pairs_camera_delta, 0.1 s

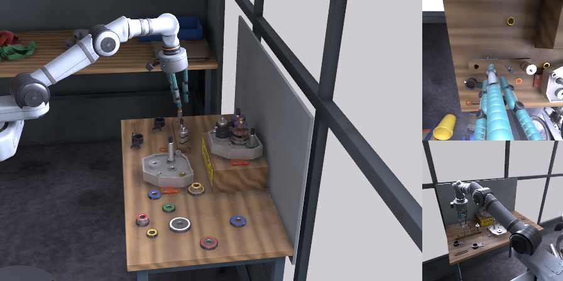R -116 -151 2039, 12 84 53, 78 26 -57, 31. Base. Camera 1020, 2 -87 -49

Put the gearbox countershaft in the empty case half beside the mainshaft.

position x=+0 y=+2 z=+2
